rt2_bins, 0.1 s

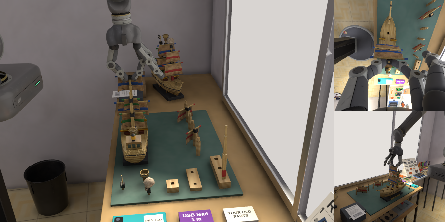R 431 214 304, 5 3 -100, 99 15 5, 8, tips 0 -18 175, 30 94 176, 0 14 178, -30 105 172. Base. Camera 598 -830 668, -4 90 -43, 100 3 -3

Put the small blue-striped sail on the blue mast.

0 128 128 122 128 128 128 255 128 128 128 128 128 128 128 128 128 128 128 128 128 128 128
